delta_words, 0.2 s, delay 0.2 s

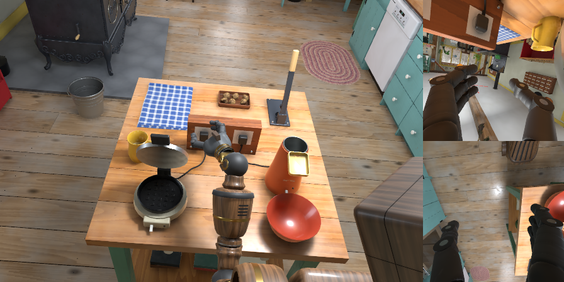R 731 735 531, 0 100 0, -100 0 4, 126, tips 0 -75 145, 23 74 147, 0 74 147, -23 74 147. L 40 811 850, -39 29 87, -89 12 -44, 58, tips 0 39 145, 23 -37 147, 0 -37 146, -23 -36 146. Camera 1054, 6 71 71, 100 -8 0

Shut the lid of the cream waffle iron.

R right 0 tipaway 0 L left 22 up 40 near 46 tipaway 6 ccw 15 tipright 4 close 1t500500500i500500500m500500500r500500500
